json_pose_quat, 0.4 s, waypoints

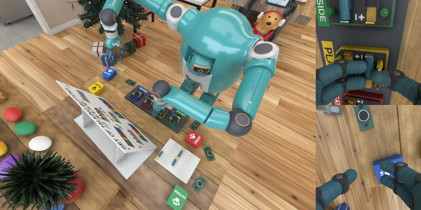R 389 -381 132, 0 1 -100, 100 -1 0, 32, tips 0 -25 145, 12 24 147, -12 25 147. L 418 6 33, -16 -11 -98, 98 11 -18, 5, tips 0 12 129, 12 -10 131, -12 -10 130. Base. Camera 757 289 711, -43 -39 -82, -70 71 4
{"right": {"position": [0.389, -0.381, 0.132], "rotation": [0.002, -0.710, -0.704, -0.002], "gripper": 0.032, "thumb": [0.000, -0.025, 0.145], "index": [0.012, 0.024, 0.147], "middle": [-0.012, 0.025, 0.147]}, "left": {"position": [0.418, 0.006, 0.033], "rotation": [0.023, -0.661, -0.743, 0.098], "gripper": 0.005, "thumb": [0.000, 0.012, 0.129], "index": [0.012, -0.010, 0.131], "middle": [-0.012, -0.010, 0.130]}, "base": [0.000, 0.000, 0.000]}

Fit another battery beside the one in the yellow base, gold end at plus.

{"right": {"position": [0.390, -0.381, 0.132], "middle": [-0.012, 0.024, 0.147]}, "left": {"position": [0.418, 0.006, 0.036], "rotation": [0.024, -0.661, -0.743, 0.098], "gripper": 0.008, "thumb": [0.000, 0.014, 0.129], "index": [0.012, -0.012, 0.131], "middle": [-0.012, -0.012, 0.130]}}
